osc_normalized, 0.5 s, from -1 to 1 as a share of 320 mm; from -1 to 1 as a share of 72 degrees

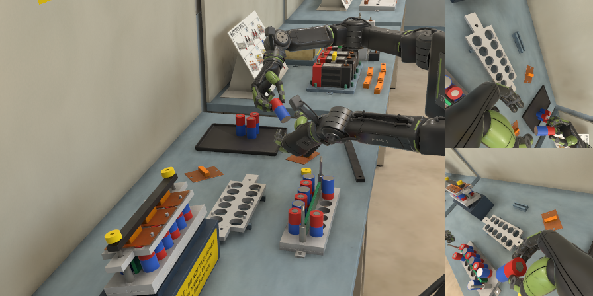R 497 -261 213, -26 82 -51, 92 4 -40, 23, tips 14 29 123, 24 67 125, 5 67 125, -11 43 56, -22 41 51. L 528 -5 245, -12 -99 0, -61 7 79, 46, tips 15 -16 124, 23 -77 125, 6 -77 125, -10 -41 65, -21 -39 59. Base. Camera 922 1377 822, -15 -90 -40, -98 18 -4

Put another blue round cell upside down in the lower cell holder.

[0.035, 0.268, 0.056, 0.218, 0.213, -0.236, 0.82, 0.000, 0.000, 0.000, 0.000, 0.000, 0.000, 0.000, 0.000, 0.000, 0.000, 0.000, 0.000, 0.000, 0.000, 0.000, 0.000, 0.000, 0.000, 0.000, 0.000, 0.000, 0.05, 0.000, 0.000, 0.000, 0.000, 0.000, 0.000, 0.000, 0.000, 0.000, 0.000, 0.000, 0.000, 0.000, 0.000, 0.000, 0.000, 0.000, 0.000]
